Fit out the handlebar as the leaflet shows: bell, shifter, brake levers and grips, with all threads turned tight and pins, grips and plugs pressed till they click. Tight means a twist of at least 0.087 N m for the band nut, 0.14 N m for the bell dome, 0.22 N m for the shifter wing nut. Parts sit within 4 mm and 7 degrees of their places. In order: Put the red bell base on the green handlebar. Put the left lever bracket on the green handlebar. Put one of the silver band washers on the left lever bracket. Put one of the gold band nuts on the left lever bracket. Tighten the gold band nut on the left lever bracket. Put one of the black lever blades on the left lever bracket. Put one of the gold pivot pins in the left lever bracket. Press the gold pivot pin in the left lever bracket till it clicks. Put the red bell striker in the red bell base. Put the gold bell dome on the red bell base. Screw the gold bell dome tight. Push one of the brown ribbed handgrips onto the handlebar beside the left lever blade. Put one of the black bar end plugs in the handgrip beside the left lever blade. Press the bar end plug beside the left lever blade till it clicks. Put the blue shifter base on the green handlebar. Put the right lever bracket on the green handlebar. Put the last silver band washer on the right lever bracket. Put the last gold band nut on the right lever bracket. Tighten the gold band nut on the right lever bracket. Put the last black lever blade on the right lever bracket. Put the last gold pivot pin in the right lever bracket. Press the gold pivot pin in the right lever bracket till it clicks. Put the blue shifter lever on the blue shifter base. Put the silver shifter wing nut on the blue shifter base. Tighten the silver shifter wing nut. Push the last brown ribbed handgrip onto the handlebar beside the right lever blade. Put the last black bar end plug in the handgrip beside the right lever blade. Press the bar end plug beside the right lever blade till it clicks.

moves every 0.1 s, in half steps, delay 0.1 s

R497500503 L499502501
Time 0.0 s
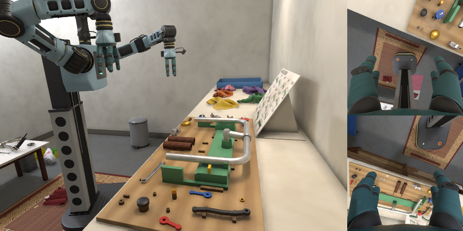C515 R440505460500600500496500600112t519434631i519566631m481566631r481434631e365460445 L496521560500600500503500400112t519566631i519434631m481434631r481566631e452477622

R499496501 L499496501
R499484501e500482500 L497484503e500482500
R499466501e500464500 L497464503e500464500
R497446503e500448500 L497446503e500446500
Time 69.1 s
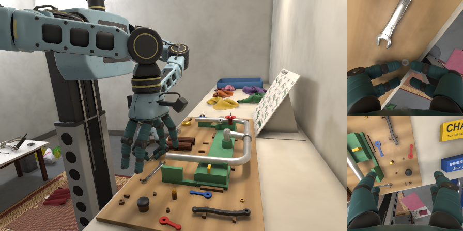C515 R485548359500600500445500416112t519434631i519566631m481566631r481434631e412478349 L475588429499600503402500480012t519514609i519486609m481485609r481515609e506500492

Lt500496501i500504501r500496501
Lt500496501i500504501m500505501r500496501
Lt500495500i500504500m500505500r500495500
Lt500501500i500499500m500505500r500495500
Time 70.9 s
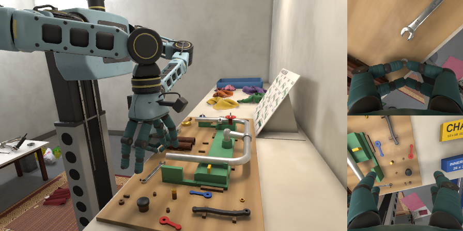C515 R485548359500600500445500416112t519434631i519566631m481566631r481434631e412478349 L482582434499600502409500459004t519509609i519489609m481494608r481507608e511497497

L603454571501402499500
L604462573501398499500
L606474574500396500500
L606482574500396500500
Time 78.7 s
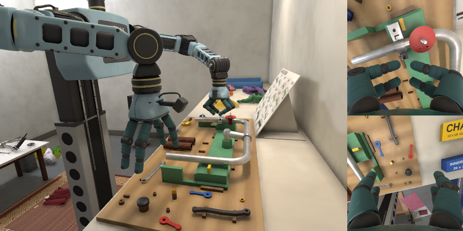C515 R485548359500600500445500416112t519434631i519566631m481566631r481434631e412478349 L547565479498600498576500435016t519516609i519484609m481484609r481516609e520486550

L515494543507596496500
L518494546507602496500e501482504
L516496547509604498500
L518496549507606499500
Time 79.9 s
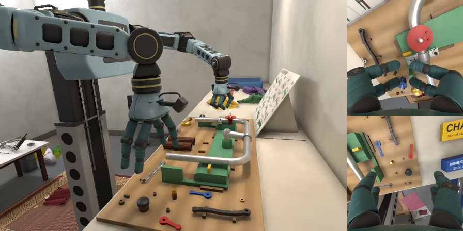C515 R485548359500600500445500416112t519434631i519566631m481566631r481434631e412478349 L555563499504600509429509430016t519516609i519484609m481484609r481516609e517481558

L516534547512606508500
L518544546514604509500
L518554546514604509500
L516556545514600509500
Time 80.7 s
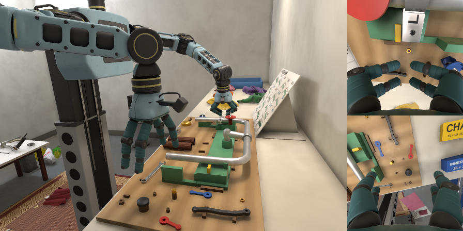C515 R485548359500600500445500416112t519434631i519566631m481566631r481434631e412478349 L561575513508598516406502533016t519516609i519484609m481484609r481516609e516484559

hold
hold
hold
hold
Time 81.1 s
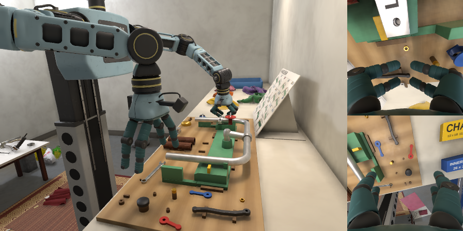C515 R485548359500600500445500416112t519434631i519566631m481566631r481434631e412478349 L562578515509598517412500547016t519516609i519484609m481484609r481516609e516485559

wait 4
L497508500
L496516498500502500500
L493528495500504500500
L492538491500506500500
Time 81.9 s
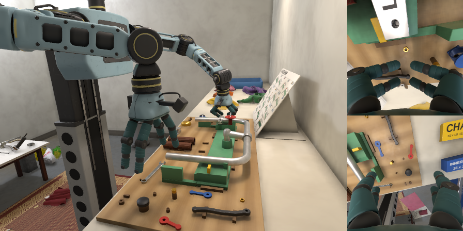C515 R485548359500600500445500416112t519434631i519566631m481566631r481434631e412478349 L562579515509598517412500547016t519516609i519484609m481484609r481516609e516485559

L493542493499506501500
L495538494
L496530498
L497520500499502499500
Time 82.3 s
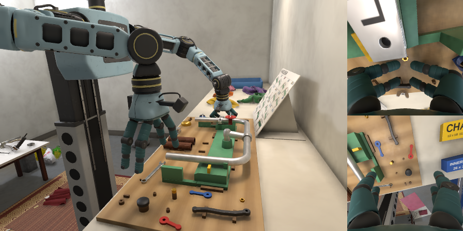C515 R485548359500600500445500416112t519434631i519566631m481566631r481434631e412478349 L561585513509598517413499550016t519516609i519484609m481484609r481516609e517488556

hold
hold
hold
hold
Lt500495500i500505500m500505500r500495500
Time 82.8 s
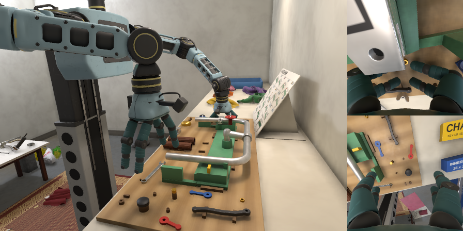C515 R485548359500600500445500416112t519434631i519566631m481566631r481434631e412478349 L560587513510598517414500551016t519516609i519484609m481484609r481516609e517489555

hold
Lt500495500i500505500m500505500r500495500
Lt500495500i500505500m500505500r500495500
Lt500495500i500505500m500505500r500495500
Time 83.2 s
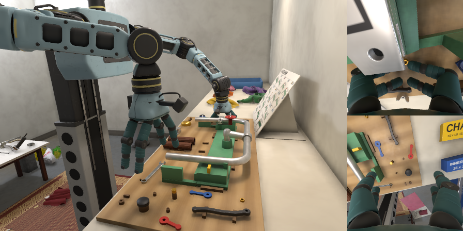C515 R485548359500600500445500416112t519434631i519566631m481566631r481434631e412478349 L560587513510598516414500551006t519511609i519489609m481489609r481511609e517489555

Lt500501500i500501500m500505500r500495500
Lt500502500m500505500r500495500
L500506503t500499499i500502498m500501499r500499498
Lt500496498i500504497m500502497r500497496
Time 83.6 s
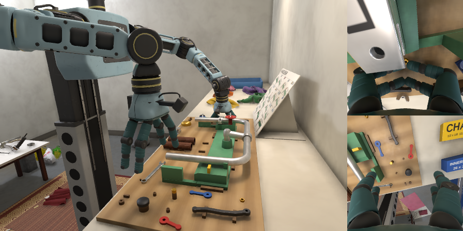C515 R485548359500600500445500416112t519434631i519566631m481566631r481434631e412478349 L560586513510598516414500551003t519510609i519491609m481493610r481506610e517489556

Li500504498r500497497
hold
hold
L500500503
L499494501t500497499
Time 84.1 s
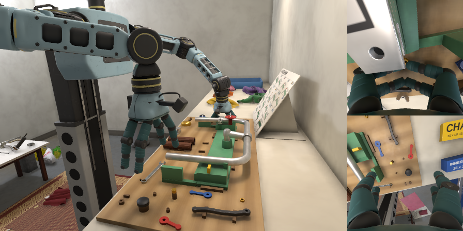C515 R485548359500600500445500416112t519434631i519566631m481566631r481434631e412478349 L560587513510598516414500551001t519509609i519492608m481493608r481506608e517489555

L499478501500496500500
L497456497499490499500t500498499r500499499
L497428494496480498500i500503498m500501499r500500499
L495404488494470497500e501452516
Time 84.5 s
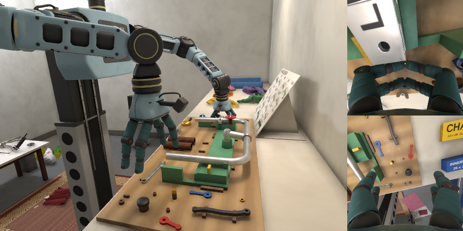C515 R485548359500600500445500416112t519434631i519566631m481566631r481434631e412478349 L560584513509598516413500549000t519508609i519492609m481493608r481506608e517488557

L492394485492458497500t500499499
L491398481490444495500t500498499
L490422474487430495500i500504498r500498499
L487450468485416495500i500504497m500502499
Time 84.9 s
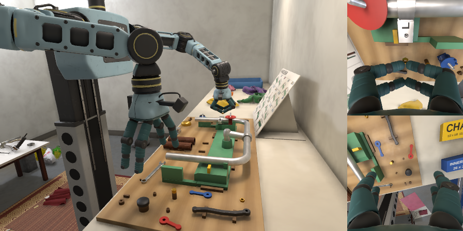C515 R485548359500600500445500416112t519434631i519566631m481566631r481434631e412478349 L559568510509599514405504530000t519508609i519492609m481493608r481507608e516481561

L486474464485406495500r500497499
L483490461483400496500t500497498
L483496461483396496500i500504497
L482500460483394499500e509502481
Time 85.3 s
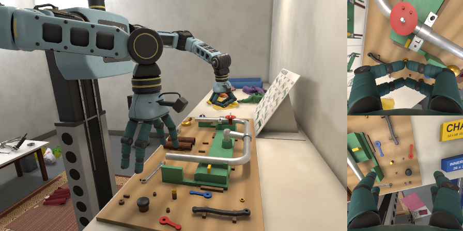C515 R485548359500600500445500416112t519434631i519566631m481566631r481434631e412478349 L557561504506599510402508482000t519509609i519492609m481493608r481506608e516479561

L482502460484394501500
L483502461484394501500
L483502461486394502500
L483502461487394504500
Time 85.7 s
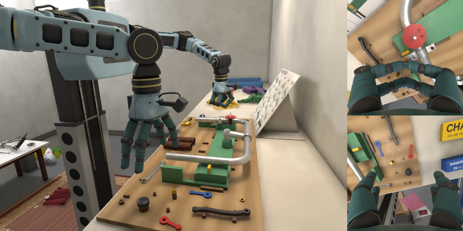C515 R485548359500600500445500416112t519434631i519566631m481566631r481434631e412478349 L555561497503600503428504431000t519509609i519492609m481493608r481506608e517480560

L483500461487394506500
L482502460488394508500
L482504460488394511500
L482506460488394511500
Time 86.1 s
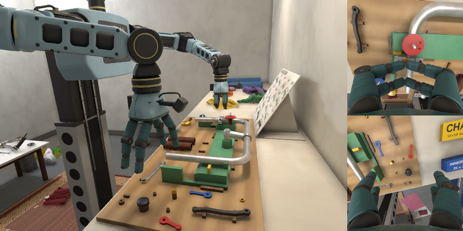C515 R485548359500600500445500416112t519434631i519566631m481566631r481434631e412478349 L552561491500600497478497402000t519509609i519492609m481493608r481506608e517482558

L483510461490394512500e511504471
L482514460491394514500e511508468
L483518461494394517500
L483520461492396518500
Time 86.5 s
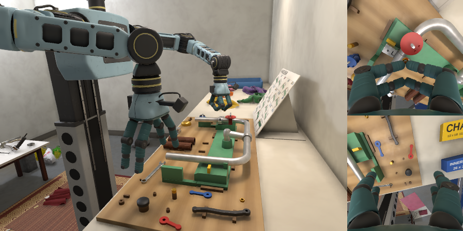C515 R485548359500600500445500416112t519434631i519566631m481566631r481434631e412478349 L549562484497600491536492407000t519509609i519492609m481493608r481506608e518483556

L485522463493398520500
L485522465495404518500
L486518470495422515500
L488514478497442511500
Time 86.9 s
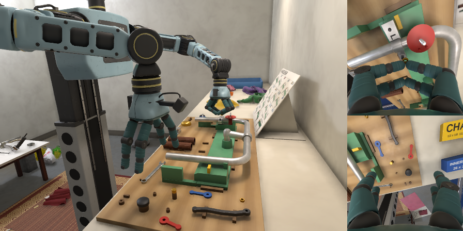C515 R485548359500600500445500416112t519434631i519566631m481566631r481434631e412478349 L547566477494599485580496441000t519509609i519492609m481493608r481506608e519486553

L495508488498464507500
L496504496
Li500504498
Lt500498499i500503499m500501500r500499500
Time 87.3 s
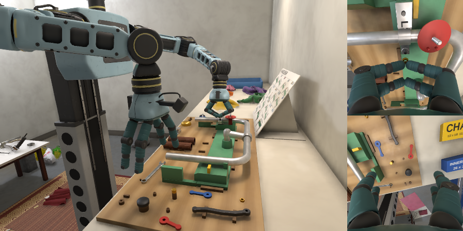C515 R485548359500600500445500416112t519434631i519566631m481566631r481434631e412478349 L546567474493598482593500463000t519509609i519492609m481493608r481506608e519488551

hold
Li500503498r500499499
hold
hold
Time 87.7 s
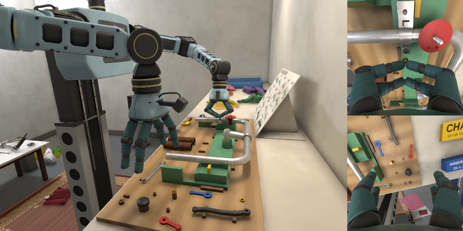C515 R485548359500600500445500416112t519434631i519566631m481566631r481434631e412478349 L546567474493598482593500464000t519508609i519492609m481493609r481506609e519488551

hold
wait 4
L500502506
L502504509
L504506513
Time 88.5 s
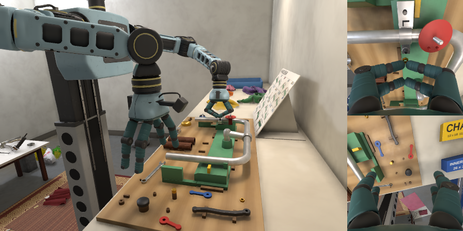C515 R485548359500600500445500416112t519434631i519566631m481566631r481434631e412478349 L546567474493598482593500464000t519508609i519492609m481493609r481506608e519488551

L505508514
L504508513
L502508511
L502508509
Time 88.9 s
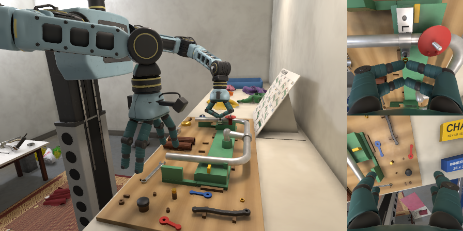C515 R485548359500600500445500416112t519434631i519566631m481566631r481434631e412478349 L547568475493598482593500464000t519508609i519492609m481493609r481506608e518488552

L500510506
L500510503
L500510503
hold
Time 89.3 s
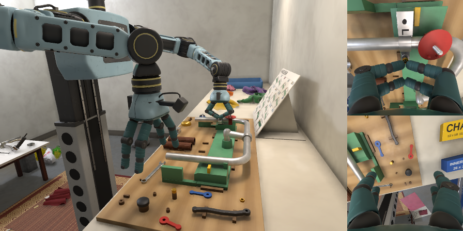C515 R485548359500600500445500416112t519434631i519566631m481566631r481434631e412478349 L547569476493598482593500464000t519508609i519492609m481493609r481506608e518489552

L500506503
hold
hold
hold
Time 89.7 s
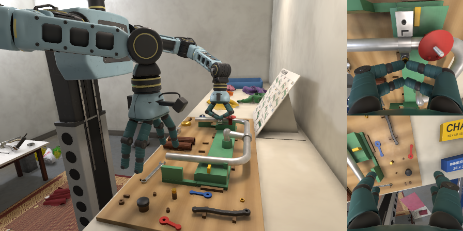C515 R485548359500600500445500416112t519434631i519566631m481566631r481434631e412478349 L547570476493598482593500464000t519508609i519492609m481493609r481506608e518489552

hold
Li500504497m500502499
hold
Lm500503498r500498498
Lt500497498i500505496
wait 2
Lt500496498i500507495m500504497r500495497
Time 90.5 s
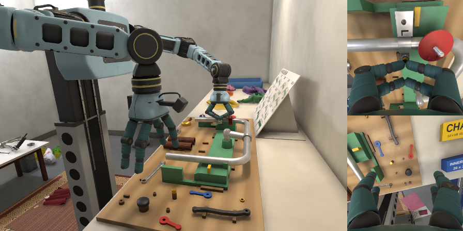C515 R485548359500600500445500416112t519434631i519566631m481566631r481434631e412478349 L547570476493598482593500464000t519508609i519492609m481494608r481506608e518489552

Lt500495497i500508494m500506496r500494496
L497504503500504500500
L496504504500514500500i500509494m500506496r500494496
L493504507500542500500i500509493
L488502511499574501500
L484502515499608501500
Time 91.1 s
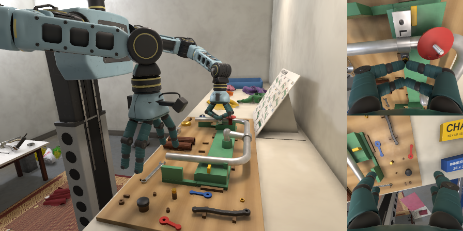C515 R485548359500600500445500416112t519434631i519566631m481566631r481434631e412478349 L546570477491598484588500453000t519508609i519492609m481494608r481505608e518489552

L482502522499634501500
L485504528500650500500e513492461
L489504529500656500500
L496504531500658500500
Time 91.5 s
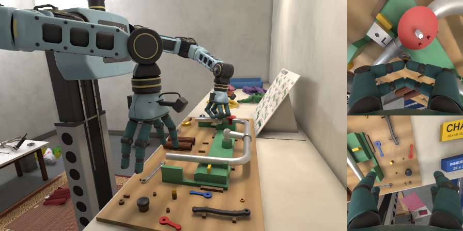C515 R485548359500600500445500416112t519434631i519566631m481566631r481434631e412478349 L544570480483598494536500407000t519508609i519492609m481494608r481505608e519489549

L501502531499660501500
L509502530499660501500
L512502527499652501500
L510502520501610501500
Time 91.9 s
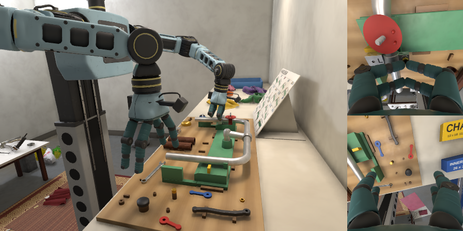C515 R485548359500600500445500416112t519434631i519566631m481566631r481434631e412478349 L544570484484598509452500412000t519509610i519492609m481494608r481505608e520488545

L505502512501564501500
hold
hold
Lt500496497i500506495m500503497r500497497
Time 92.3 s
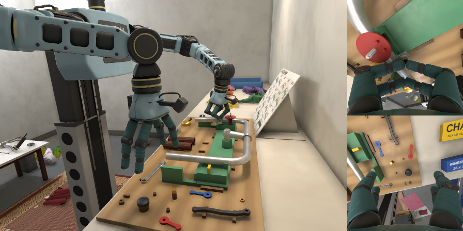C515 R485548359500600500445500416112t519434631i519566631m481566631r481434631e412478349 L545570486487598515423500437000t519508609i519492609m481494608r481505608e521487544

Lt500497498i500504497m500501499r500499499
Lt500498499i500504498
L500502503500498500500t500499500i500501500m500501500r500499500
L499502501500490500500t500501500i500499500m500499500r500501500
L494502500500460500500t500504500i500497500m500497500r500503500
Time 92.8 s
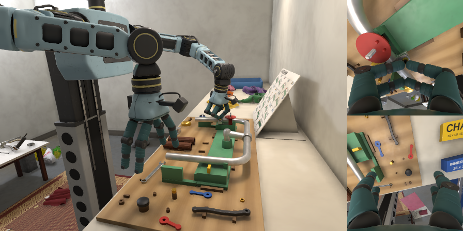C515 R485548359500600500445500416112t519434631i519566631m481566631r481434631e412478349 L545570486487598515422500437000t519509610i519492609m481493608r481506608e521487544

L492504494500424497500i500496500
L489504488500388492500t500502500i500498500
L491504481501364486500i500499500r500502500
L494502478502350485500m500499500r500502500e500500503
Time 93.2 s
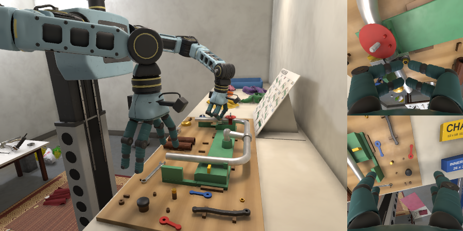C515 R485548359500600500445500416112t519434631i519566631m481566631r481434631e412478349 L544570485485598511447501415007t519512610i519489609m481491608r481509608e521488545

L500502476501344486500m500499500e500498503
L505502476499342490500
L509502478498340491500
L515500481494340497500
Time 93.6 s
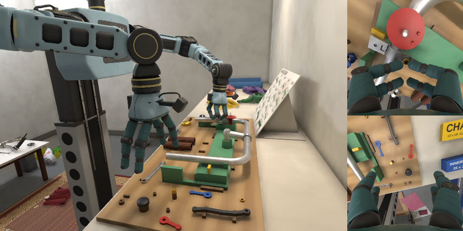C515 R485548359500600500445500416112t519434631i519566631m481566631r481434631e412478349 L544571481489599500527503404007t519512610i519489609m481490608r481511608e520488547

L518500487494348500500
L515500492493388501500
L507502496496436501500
hold
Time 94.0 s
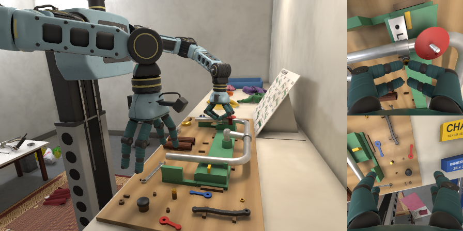C515 R485548359500600500445500416112t519434631i519566631m481566631r481434631e412478349 L547570478495599490588500453007t519512610i519489609m481490608r481511608e519489550

hold
Lm500499500
hold
Lt500495500i500505501m500504501r500496501
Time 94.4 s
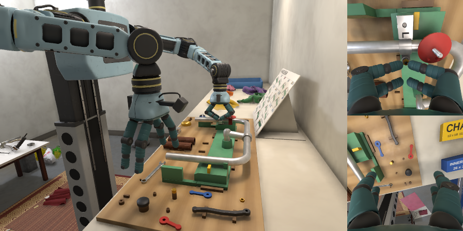C515 R485548359500600500445500416112t519434631i519566631m481566631r481434631e412478349 L547570477496599489593500464007t519512610i519489609m481489608r481511608e519489550

hold
L500500503500502500500t500495500i500505500r500496501
L498502504500506500500t500499499i500501499m500501500r500499500
L497504503500514500500t500497498i500504497m500502498r500498498
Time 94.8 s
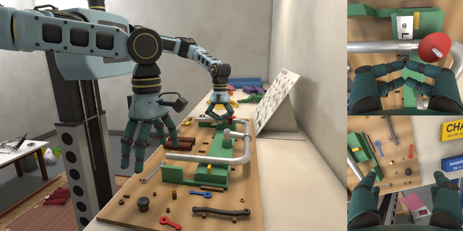C515 R485548359500600500445500416112t519434631i519566631m481566631r481434631e412478349 L547570477496599489593500464000t519508610i519492610m481493609r481507609e519489550

L493504507500542500500t500496495i500507494m500505495r500495495
L490502509500574500500t500495495i500509493m500507494r500493494
L487502515499608501500
L486502518499634501500t500494496i500508494m500506496e508492476
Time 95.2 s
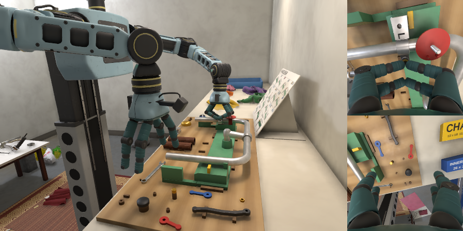C515 R485548359500600500445500416112t519434631i519566631m481566631r481434631e412478349 L546570478494599490585500447000t519508609i519492609m481494607r481506607e519489550

L488502522499648501500
L490502525499656499500
L495502527497658500500
L500502527500660500500
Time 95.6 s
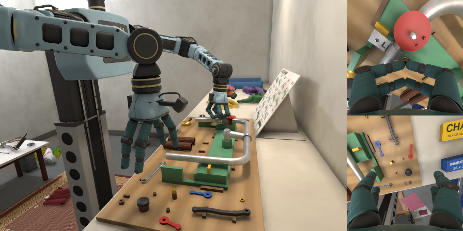C515 R485548359500600500445500416112t519434631i519566631m481566631r481434631e412478349 L545570481488599497525500403000t519508609i519492609m481494607r481506607e520488548

L507502526500660500500
L512502522500652500500
L509502516500610500500
L504502510501564501500
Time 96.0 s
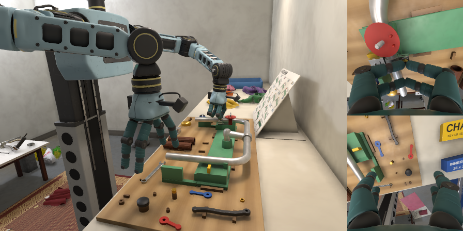C515 R485548359500600500445500416112t519434631i519566631m481566631r481434631e412478349 L545570484490599507443500418000t519508609i519492609m481494607r481506607e520487547

hold
hold
hold
hold
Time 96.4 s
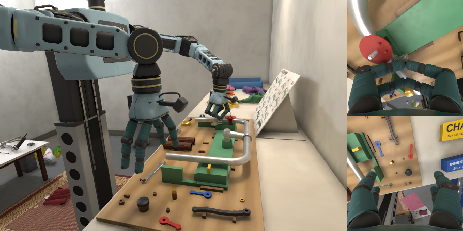C515 R485548359500600500445500416112t519434631i519566631m481566631r481434631e412478349 L546570486492599510423500437000t519508609i519492609m481494607r481506607e520487546

L499504501499498499500t500495497i500506496m500504497r500496497
L499504501499490499500t500498499i500502499m500501499r500499499
L496502498500460500500t500501500i500499500m500499500r500501500
L492502494500424500500t500504500i500497500m500497500r500503500e502500490
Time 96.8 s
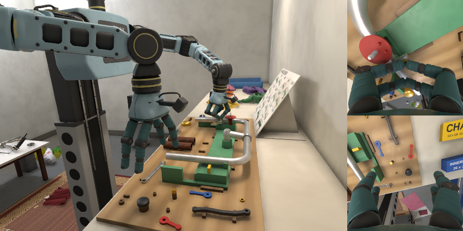C515 R485548359500600500445500416112t519434631i519566631m481566631r481434631e412478349 L546570485492599510423500436000t519508609i519492609m481494607r481506607e520487547

L489502488500388497500e500502494
L489504483499364493500t500502500e500502497
L492502480499350493500m500498501r500502501e500502497
L497502479497344494500i500499500m500498501r500502501
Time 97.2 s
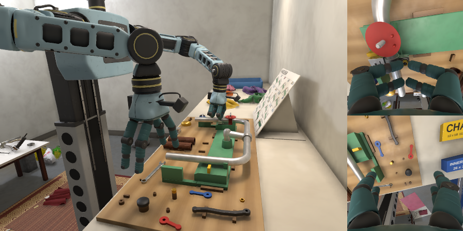C515 R485548359500600500445500416112t519434631i519566631m481566631r481434631e412478349 L545571483490599505464501407007t519512609i519489609m481491607r481509607e520488547

L502502479497340497500m500498501
L507502480494340500500
L514500482494340503500m500499501r500501501
L516500488494348505500
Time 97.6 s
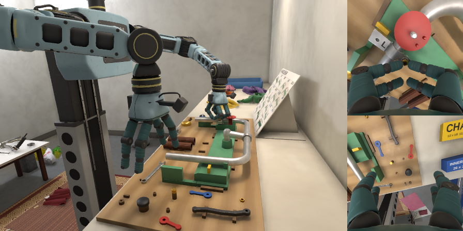C515 R485548359500600500445500416112t519434631i519566631m481566631r481434631e412478349 L545571479493600496548500412007t519512609i519489609m481490608r481510608e519488549

L512500492494388505500
Lr500501500
hold
hold
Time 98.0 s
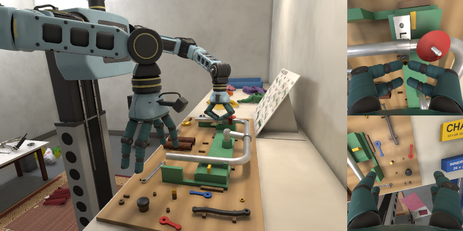C515 R485548359500600500445500416112t519434631i519566631m481566631r481434631e412478349 L547570477496599489592500461007t519512609i519488609m481489609r481511609e519490550

hold
hold
Lt500495500i500505500m500505500r500495500
L500500503500502500500
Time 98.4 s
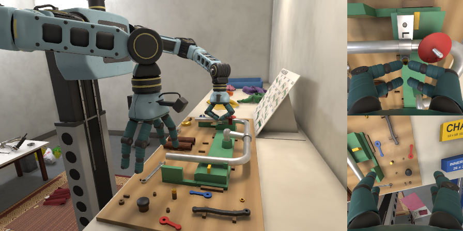C515 R485548359500600500445500416112t519434631i519566631m481566631r481434631e412478349 L547570477496599488593500464007t519512609i519489609m481489609r481512609e519490551

L500500503500506500500t500495500i500505500m500505500r500495500
L498502504500514500500t500499500i500501500m500502500
L494504505500542500500t500498498i500504497m500502498r500498498
L490504509500574500500t500496496i500507495m500505496r500495496
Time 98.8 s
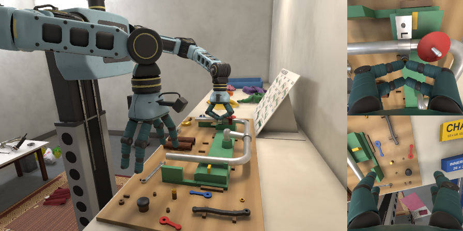C515 R485548359500600500445500416112t519434631i519566631m481566631r481434631e412478349 L547570477495599489592500460000t519508610i519491610m481493609r481507609e519490551

L485504513500608500500t500495495i500509493m500507494r500494494
L485502519500634500500
L488502522500648500500t500494496r500494496e508492476
L490502525499656501500e511488471
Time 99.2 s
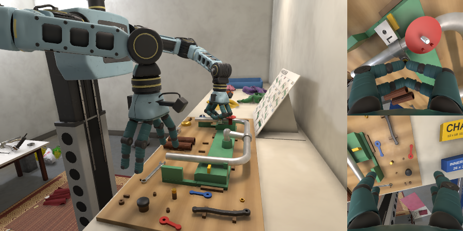C515 R485548359500600500445500416112t519434631i519566631m481566631r481434631e412478349 L545570479490599494555500416000t519508609i519492609m481495608r481506607e519490550

L497502527499658501500
L503502527500660500500
L507502526500660500500
L510502523500652500500
